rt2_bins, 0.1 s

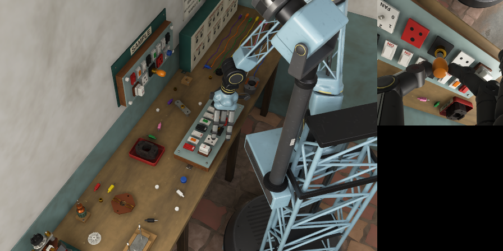R 343 287 923, 3 14 -99, -98 21 0, 22, tips 0 -24 175, 30 100 175, 0 22 177, -30 98 175. Camera -799 734 2347, 61 -17 -77, -26 -97 1

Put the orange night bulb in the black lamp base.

0 128 128 127 128 128 128 242 128 128 128 128 128 128 128 128 128 128 128 128
